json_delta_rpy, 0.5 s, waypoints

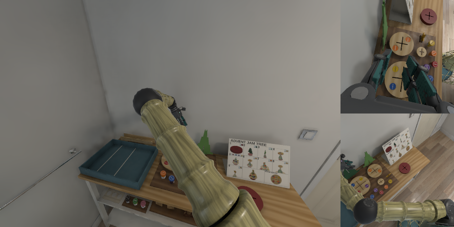R 819 -537 348, -39 -34 -86, -66 75 0, 36. Camera 132 -44 828, 81 -43 -40, -47 -88 0

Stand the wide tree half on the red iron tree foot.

{"arm": {"position": {"x": 101.7, "y": 15.0, "z": -65.1}, "rotation": {"roll": -3.2, "pitch": 2.9, "yaw": 6.0}}}
